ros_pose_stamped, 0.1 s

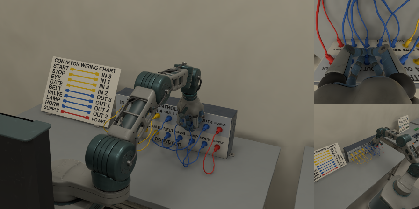R 636 -236 939, 28 -2 -96, 71 68 20, 12, tips 0 -11 156, 13 0 156, 0 20 158, -19 0 158. Base. Camera -749 -604 1625, 86 33 -38, 37 -93 5
pose: {position: {x: 0.6365, y: -0.2359, z: 0.9386}, orientation: {x: 0.399, y: 0.906, z: 0.050, w: 0.135}}
gripper: {position: 0.0119}
thumb: {thumb_x: 0.0000, thumb_y: -0.0109, thumb_z: 0.1555}
index: {index_x: 0.0130, index_y: 0.0000, index_z: 0.1559}
middle: {middle_x: 0.0000, middle_y: 0.0200, middle_z: 0.1580}
ring: {ring_x: -0.0189, ring_y: 0.0000, ring_z: 0.1585}
base: {forward: 0.0000, left: 0.0000, turn_left: 0.000}

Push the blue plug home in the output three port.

pose: {position: {x: 0.6442, y: -0.2360, z: 0.9385}, orientation: {x: 0.398, y: 0.905, z: 0.051, w: 0.138}}
gripper: {position: 0.0000}
thumb: {thumb_x: 0.0000, thumb_y: -0.0032, thumb_z: 0.1515}
index: {index_x: -0.0008, index_y: 0.0000, index_z: 0.1488}
middle: {middle_x: 0.0000, middle_y: 0.0020, middle_z: 0.1490}
ring: {ring_x: 0.0001, ring_y: 0.0000, ring_z: 0.1485}
base: {forward: -0.0002, left: 0.0000, turn_left: -0.001}
